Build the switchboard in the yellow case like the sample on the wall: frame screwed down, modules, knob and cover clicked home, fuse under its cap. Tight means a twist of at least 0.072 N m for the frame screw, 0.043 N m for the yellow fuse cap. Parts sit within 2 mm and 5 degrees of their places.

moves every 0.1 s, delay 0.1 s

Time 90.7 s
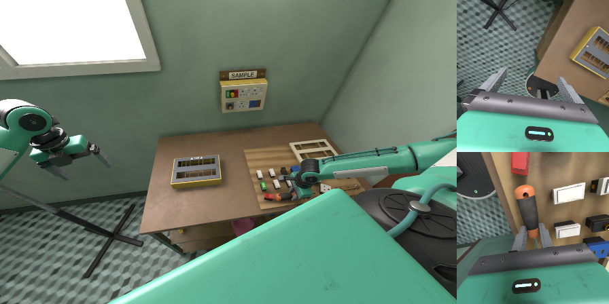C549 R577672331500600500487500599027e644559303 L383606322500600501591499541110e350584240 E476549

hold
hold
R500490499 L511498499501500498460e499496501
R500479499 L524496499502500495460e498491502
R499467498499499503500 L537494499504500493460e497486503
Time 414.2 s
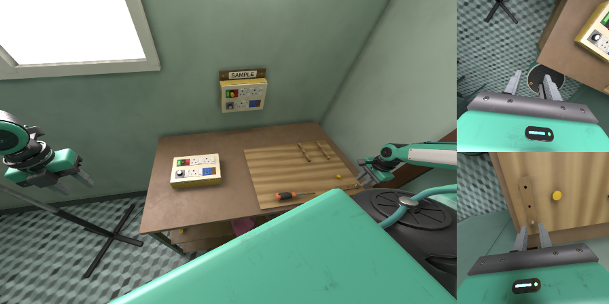C549 R660663344500600500486500599024e652544277 L391600303500600500592500540049e342556225 E476549

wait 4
R500504499
R501509498
R501510499
R500508499
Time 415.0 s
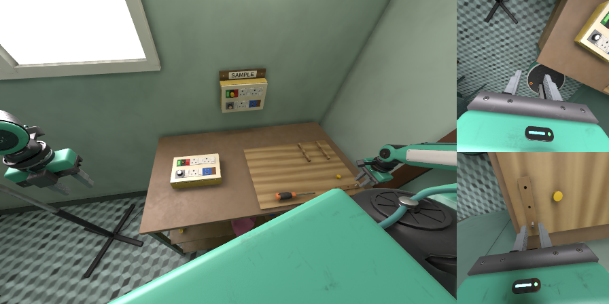C549 R660666344500600500485500599024e652545280 L391600303500600500592500540049e342556225 E476549

R499504499
hold
R500499498
R500499498500500500493
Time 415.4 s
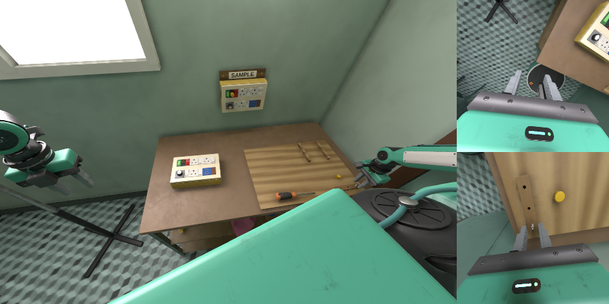C549 R660668344500600500486500599024e652546280 L391600303500600500592500540049e342556224 E476549

hold
hold
R499499499500500500493
hold
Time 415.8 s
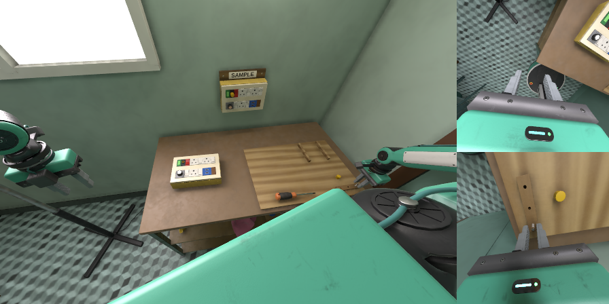C549 R660668344500600500486500599017e652546280 L391600303500600500592500540049e342556225 E476549

R500498499500500500497
hold
R500499499501500500497
hold
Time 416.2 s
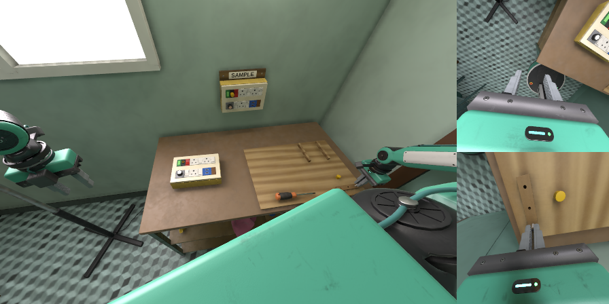C549 R660668344500600499486501599006e652546280 L391600303500600500592500540049e342556225 E476549

hold
R500498499500500500504
hold
hold
R499499499
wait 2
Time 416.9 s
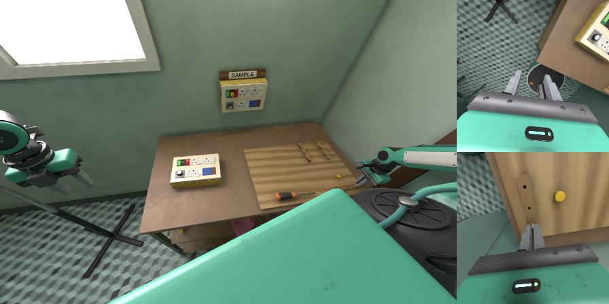C549 R660668344500600500486500599005e652546280 L391600303500600500592500540049e342556225 E476549

hold
R500488499
R499476499
R494463499e503491477
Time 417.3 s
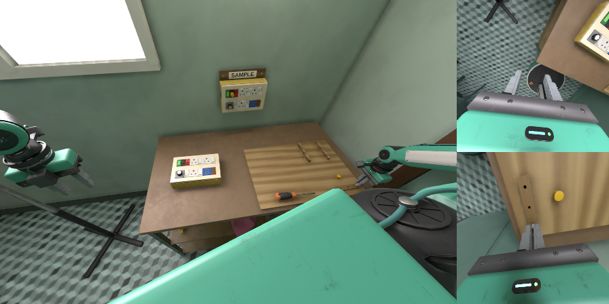C549 R660663344500600500485500599005e652544277 L391600303500600500592500540049e342556224 E476549

R486457500e502488477
R471467502e500489488
R456481505e499494500
R448492507e499500508
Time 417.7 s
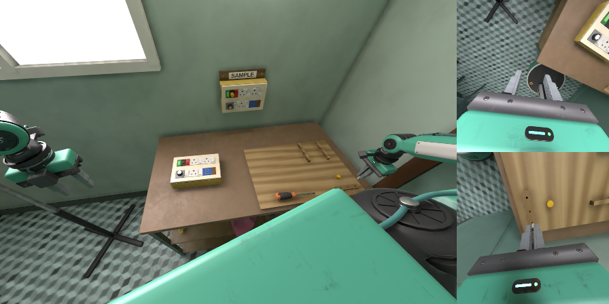C549 R648649346500600500486500599005e653540271 L391600303500600500592500540049e342556225 E476549

R446497506e499505512
R446499505e499506514
R446499506500500500500e498509520
R445499506e498512521
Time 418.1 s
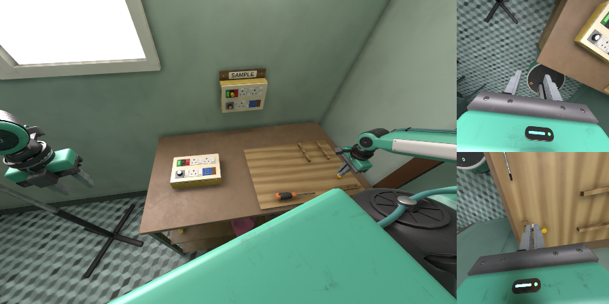C549 R624649349500600500486500599005e652542277 L391600303500600500592500540049e342556225 E476549

R445499506
R446499506
R446499506
R446499506
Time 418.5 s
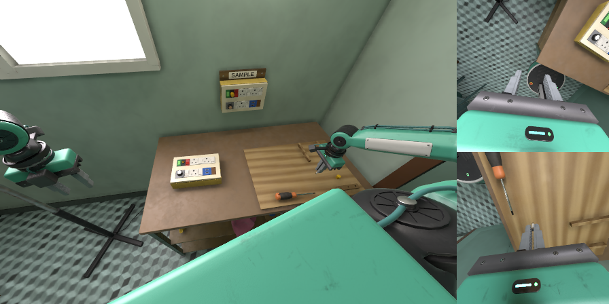C549 R603649352500600500486500599005e651546285 L391600303500600500592500540049e342556224 E476549

R446499506500501500500
R446499506
R447499506
R446499505
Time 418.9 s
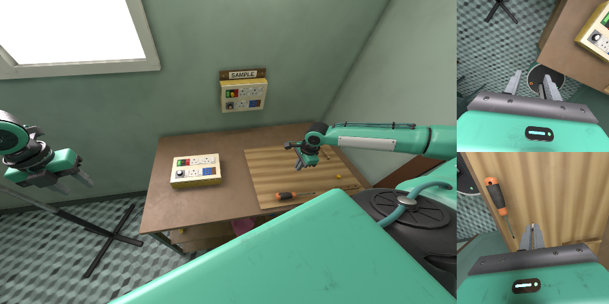C549 R579649355501600500487500599005e646555300 L391600303500600500592500540049e342556224 E476549

R446499506
R446499506e473520540
R446499506
R447498506
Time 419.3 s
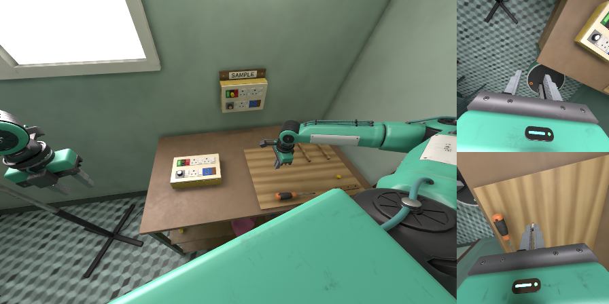C549 R552649358501600500487500599005e632567321 L391600303500600500592500540049e342556224 E476549

R446499506
R446499506
R446499506
R447499506e455514531
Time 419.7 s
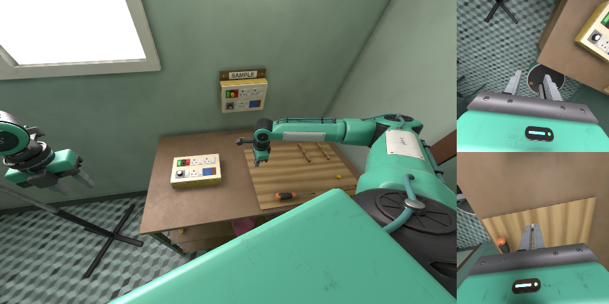C549 R528649361501600499487501599005e615576336 L391600303500600500592500540049e342556224 E476549

R447499506e453511529
R447498506501501501500e452511525
R447499506e450511522
R447499506e448508520
